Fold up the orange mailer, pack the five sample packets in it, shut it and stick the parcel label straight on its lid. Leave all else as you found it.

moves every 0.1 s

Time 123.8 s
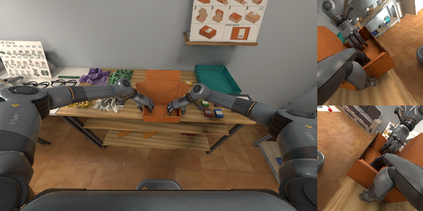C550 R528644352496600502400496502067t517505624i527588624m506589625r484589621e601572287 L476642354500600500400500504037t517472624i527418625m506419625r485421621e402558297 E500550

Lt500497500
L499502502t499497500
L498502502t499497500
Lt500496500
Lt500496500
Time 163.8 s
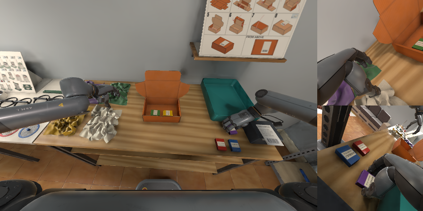C550 R608643322500600500401500487040t517515624i526572625m506572626r485571622e624551255 L435610348503600509471509405070t516496624i527410625m506410625r484409621e373541251 E500550

Rt501514498i500498499m500502499
Rt500514497i500495499m500499499r500499500
Rt500515498i499492499m500495499
Ri499491499m500494499
Rt500513498
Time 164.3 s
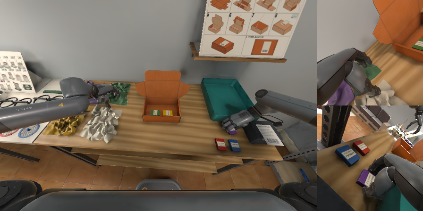C550 R608644322500600500401500487039t517518624i526574625m506574624r485574622e624551255 L435610348503600509471509405070t516496624i527410625m506410625r484409621e373541251 E500550

hold
hold
R500487500
R500473500
R500460500
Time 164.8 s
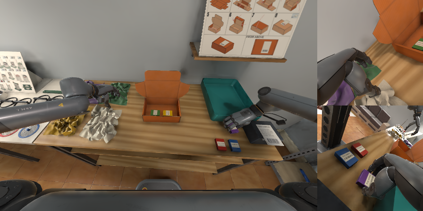C550 R608640322500600500401500487039t516518624i526573625m506574625r485574622e624548253 L435610347502600509471509405070t516496624i527410625m506410625r484409621e372541250 E500550

R499450500
R498444501500501500500
R492448503499504500500
R471469509499515500500
R450492516500527500500
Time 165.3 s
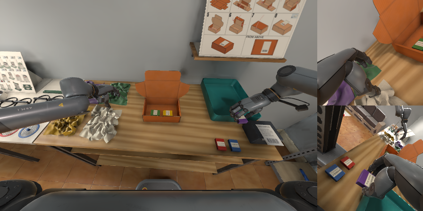C550 R602613324501600500400501498039t516518624i526573625m506573625r485574622e624535247 L435610348502600509471509405070t516496624i527410625m506410625r484409621e372541251 E500550

R440503519500532500500
R439505519500532500500
R444504518500530500500
R450504516501527500500
R453504515501525500500e500507511
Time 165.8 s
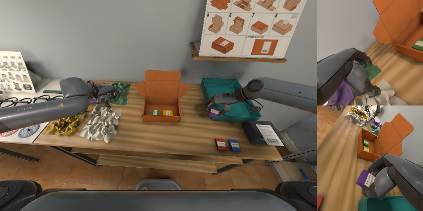C550 R574614333501600498412502548039t516518624i526573625m506573625r485574622e624536247 L435610348502600509471509405070t516496624i527410625m506410625r484409621e373541251 E500550

R453503515501524500500e501513514
R453502515502524500500e500524518
R450504515502525500500e498542525
R444504517501528500500
R441504520502531500500
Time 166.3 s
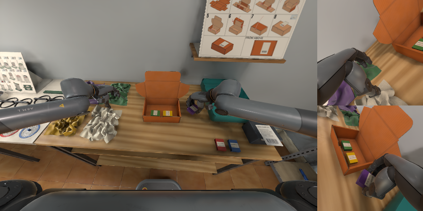C550 R544617342500600498448502586039t516518624i526573625m506573625r485574622e622554261 L435611348502600509471509405070t516496624i527410625m506410625r484409621e372541251 E500550

R438504521502533500500
R438504520502532499500e450551557
R441506519502530499500e441539554
R455514513502522499500e450528537
R478527505501510499500e473520513
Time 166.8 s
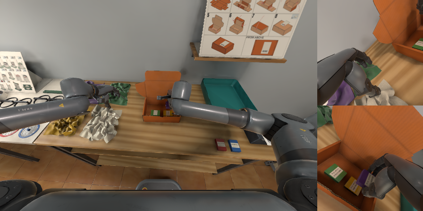C550 R515620352500600500501500600039t516518624i526573625m506573625r485574622e597578287 L435611347503600509471509405070t516496624i527410625m506410625r484409621e373541250 E500550

R495535500501503500500e490516499
R501534499
R501528500
R499520500
R499511500
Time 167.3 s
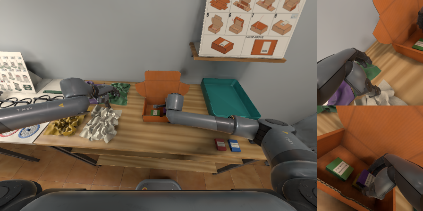C550 R513635353500600500504500600039t516518624i526573625m506573625r485574622e594585286 L435611348502600509471509405070t516496624i527410625m506410625r484409621e372541251 E500550

R500504499
R501501499
hold
hold
Rt501507499i500496499m500498499r500499500
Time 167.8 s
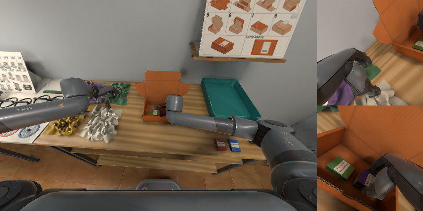C550 R513637352500600500504500600039t516518624i526573625m506573625r485574622e594585285 L435611348502600509471509405070t516496624i527410625m506410625r484409621e372541251 E500550

Rt500499500i500499500m500499500r500499500
Ri500501500m500501500r500501500
Rt500499500i500502500m500502500r500502500
Rt500499500i500503500m500503500r500503500
Rt500498500i500503500m500503500r500504500
Rt500495500i501507500m500506500r499507500
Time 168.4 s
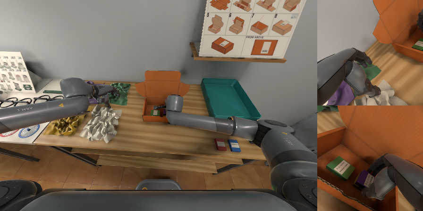C550 R513637352500600500504500600045t516515624i526576625m506577625r485576622e594585285 L435611348503600509471509405070t516496624i527410625m506410625r484409621e373541251 E500550

Rt500497500
Ri500504500
Rr500501499
hold
Rt501500500
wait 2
Re498506497
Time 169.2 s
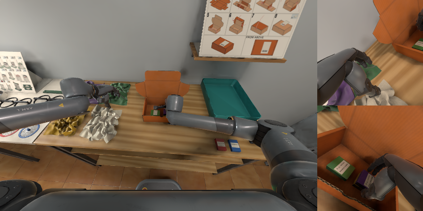C550 R513637352500600500504500600054t517512624i527582625m506582625r484582621e594585285 L435611348503600509471509405070t516496624i527410625m506410625r484409621e373541251 E500550

R499500500e494520489
Re489531483
R499499500e485533481
Re483532480
R499500500500499500500e480531479
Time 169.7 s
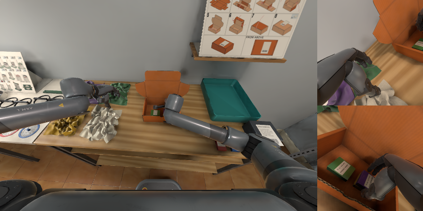C550 R513637353500600500504500600054t517512624i527582625m506582625r484582621e588600277 L435611348503600509471509405070t516496624i527410625m506410625r484409621e373541251 E500550

R500497500t500497500i500503500m500503500r500503500e479527481
R500482500t500492500i501508500m500509500r499508500e486513493
R500465500t500486500i501513500m500514500r499513500
R500458500t500486500i501513500m500514500r499513500
R504459500r499509500
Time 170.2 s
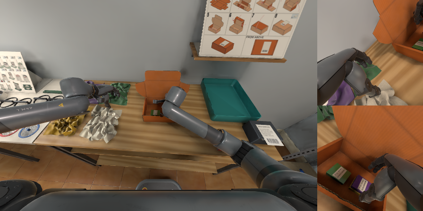C550 R513624352499600500503500600080t517499624i528595625m506595625r483595621e581605275 L435611348503600509471509405070t516496624i527410625m506410625r484409621e373541251 E500550

R526473496500501501500
R549488492500501502500
R562495489500501503500
R564496488500501503500e541493460
R564496489500501503500
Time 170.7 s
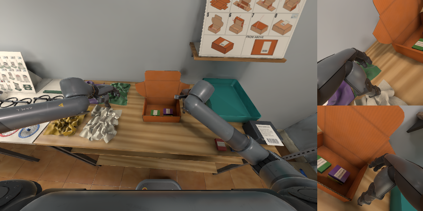C550 R538616348495600501505500600087t517495624i528598625m506599625r483599621e597603262 L435610348503600509471509405070t516496624i527410625m506410625r484409621e372541251 E500550

R562496490500501503500
R562496490500501503500
R563496489500501502500
R563497489500501502500
R560497485500501503500
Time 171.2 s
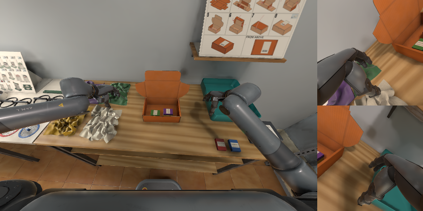C550 R573614342490599501506499600087t517495624i528598625m506599625r483599621e611597239 L435611348503600509471509405070t516496624i527410625m506410625r484409621e372541251 E500550

R549497469500501504500
R536497452500502504500
R529497444500502504500
R529497443500502504500
R529498444500501504500e473500442
